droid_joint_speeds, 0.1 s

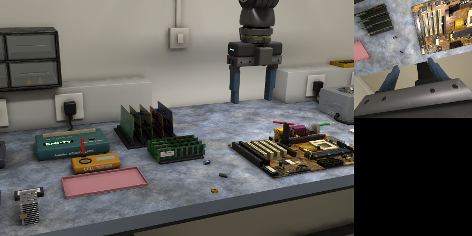R joints -6 9 102 0 69 6, 418 38 185, 0 0 -100, 0 -100 0, 76. Camera -325 509 404, 89 -35 -30, -36 -93 1

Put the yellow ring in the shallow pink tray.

[-0.46, 0.02, 0.31, -0.01, -0.33, 0.46, 0.67]
